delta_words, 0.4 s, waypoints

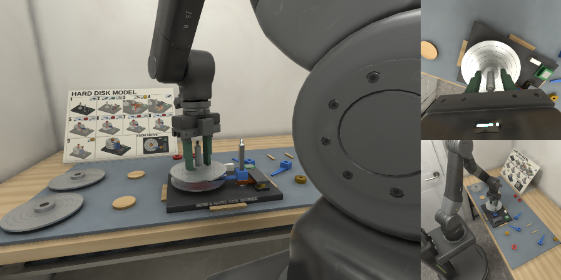R -35 180 493, 0 100 0, 77 0 64, 44. Base. Camera 261, -1 24 97, 100 3 0

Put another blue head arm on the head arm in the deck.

R right 6 up 73 away 6 ccw 1 B500500500
